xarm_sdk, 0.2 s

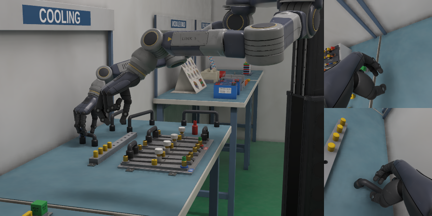R 658 -304 53, 0 0 -100, 79 62 0, 26, tips 15 26 124, 24 67 125, 6 67 125, -10 40 66, -22 39 59. L 622 186 198, 0 0 -100, -100 1 0, 26, tips 15 -26 124, 24 -67 126, 7 -68 126, -9 -40 65, -22 -38 59. Base. Camera 788 1361 440, -24 -95 -18, -97 25 0
right.set_servo_cartesian([658.5, -304.5, 53.2, 180.0, -0.1, 128.2])
right.set_gripper_position(231)
right.move_thumb(15.3, 26.4, 124.5)
right.move_index(24.0, 67.5, 125.3)
right.move_middle(6.5, 67.4, 124.9)
right.move_ring(-10.0, 40.1, 65.7)
right.move_little(-21.6, 39.3, 59.2)
left.set_servo_cartesian([622.3, 186.4, 197.5, -179.8, 0.2, -90.5])
left.set_gripper_position(234)
left.move_thumb(15.1, -25.9, 124.4)
left.move_index(24.0, -67.0, 125.7)
left.move_middle(6.8, -67.5, 125.5)
left.move_ring(-9.5, -39.9, 65.4)
left.move_little(-21.5, -38.5, 59.2)
base.move(0.0, 0.0, 0.0)

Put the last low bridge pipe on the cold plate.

right.set_servo_cartesian([658.1, -304.4, 45.0, 179.9, -0.1, 128.2])
right.set_gripper_position(234)
right.move_thumb(15.4, 26.6, 124.5)
right.move_index(23.8, 68.4, 125.6)
right.move_middle(6.5, 67.5, 124.9)
right.move_ring(-10.1, 40.1, 65.8)
right.move_little(-21.3, 39.5, 59.2)
left.set_servo_cartesian([622.4, 186.5, 197.5, -179.8, 0.2, -90.5])
left.move_thumb(15.3, -26.7, 124.4)
left.move_middle(6.8, -67.6, 125.5)
left.move_ring(-9.5, -39.9, 65.2)
left.move_little(-21.2, -38.4, 58.7)
